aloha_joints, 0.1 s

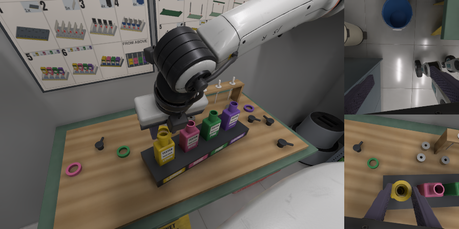R joints 134 43 -119 136 -90 73 98, 398 -178 188, 40 -8 -91, -18 -98 0, 45. L joints 126 102 -122 143 -92 97 -137, 250 360 98, 0 0 -100, 0 -100 0, 128. Torso joints 391. Base. Head -32 42. Camera 141 -44 507, 63 -40 -67, -53 -85 0
[2.197, 1.777, -2.133, 2.494, -1.601, 1.698, -2.391, 1.00, 2.334, 0.743, -2.080, 2.366, -1.577, 1.280, 1.718, 0.35, 0.391, 0.000, 0.000, 0.000, -0.559, 0.729]

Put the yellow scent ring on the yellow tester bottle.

[2.197, 1.777, -2.133, 2.494, -1.601, 1.698, -2.391, 1.00, 2.331, 0.745, -2.082, 2.365, -1.581, 1.278, 1.717, 0.23, 0.391, 0.000, 0.000, 0.000, -0.558, 0.729]
